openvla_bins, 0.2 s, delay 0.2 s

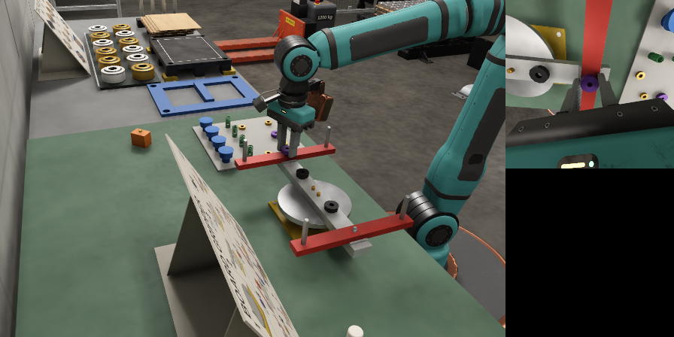R 83 -48 1059, -4 84 54, -65 -43 62, 29. Base. Camera 632, 4 -84 -54

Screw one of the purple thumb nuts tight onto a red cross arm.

128 128 128 128 128 128 97 128 128 128
